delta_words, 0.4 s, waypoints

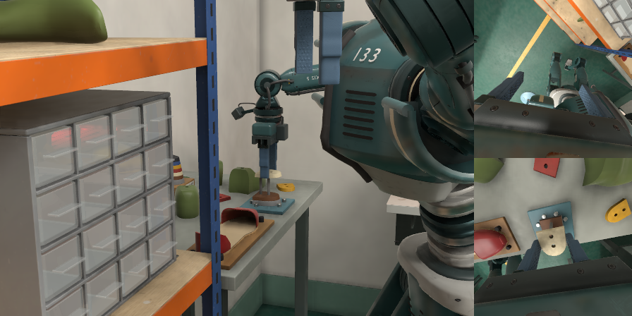R 71 368 1493, 0 100 0, 34 0 94, 50. L 87 60 721, 0 100 1, -11 -1 99, 110. Base. Camera 460, 0 22 98, 100 1 0

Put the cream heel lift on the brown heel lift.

R left 6 down 8 away 2 tipaway 0 close 13 L right 0
